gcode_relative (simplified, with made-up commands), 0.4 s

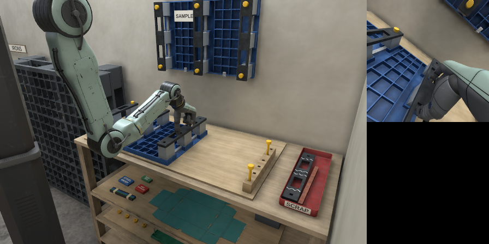R 562 166 909, -1 -1 -100, 93 38 -1, 51, tips 19 8 148, 19 103 150, 8 54 76, -13 52 68. Base. Camera -75 -790 1447, 51 76 -40, 83 -56 -3

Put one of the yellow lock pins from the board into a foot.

G91 G1 X0.3 Y-0.1 Z15.3 A0.0 B0.0 C0.0 S59.0
M100 (thumb) 0.0 -1.2 0.1
M100 (index) 0.9 2.6 0.1
M100 (middle) 0.0 -0.7 11.8
M100 (ring) 0.1 -2.5 9.2
